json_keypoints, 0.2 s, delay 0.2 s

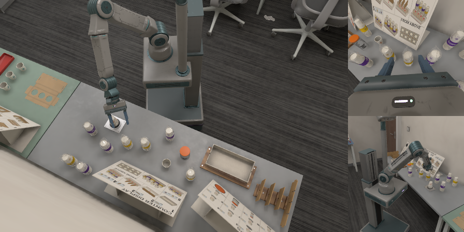R 271 514 198, -16 74 -65, 98 21 -1, 67. Base. Camera -50 1038 1443, 2 -41 -91, -100 3 -4
{"arm": {"points": [291.0, 425.4, 276.3, 228.9, 505.3, 198.6, 314.0, 523.4, 197.9]}, "base": [0.0, 0.0, 0.000]}

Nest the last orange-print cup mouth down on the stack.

{"arm": {"points": [205.9, 495.3, 283.2, 146.7, 571.9, 200.0, 232.3, 587.7, 199.2]}, "base": [0.1, 0.0, 0.000]}
